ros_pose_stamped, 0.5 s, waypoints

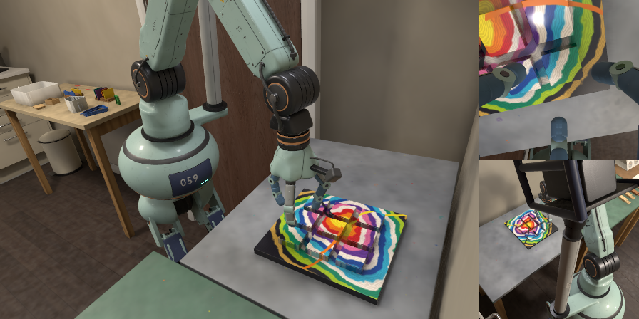R 473 40 108, 1 0 -100, -45 -90 0, 67, tips 0 -42 147, 36 20 147, -36 21 147. Base. Camera 856 -335 525, -74 48 -48, 59 80 -11
pose: {position: {x: 0.4725, y: 0.0399, z: 0.1080}, orientation: {x: -0.973, y: 0.229, z: -0.003, w: 0.000}}
gripper: {position: 0.0675}
thumb: {thumb_x: 0.0000, thumb_y: -0.0418, thumb_z: 0.1466}
index: {index_x: 0.0363, index_y: 0.0202, index_z: 0.1465}
middle: {middle_x: -0.0363, middle_y: 0.0208, middle_z: 0.1468}
base: {forward: 0.0000, left: 0.0000, turn_left: 0.000}

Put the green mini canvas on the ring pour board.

pose: {position: {x: 0.5504, y: 0.0808, z: 0.1664}, orientation: {x: -0.974, y: 0.227, z: -0.006, w: -0.001}}
gripper: {position: 0.0681}
thumb: {thumb_x: 0.0000, thumb_y: -0.0411, thumb_z: 0.1466}
index: {index_x: 0.0369, index_y: 0.0201, index_z: 0.1465}
middle: {middle_x: -0.0368, middle_y: 0.0210, middle_z: 0.1469}
base: {forward: 0.0001, left: 0.0003, turn_left: 0.000}
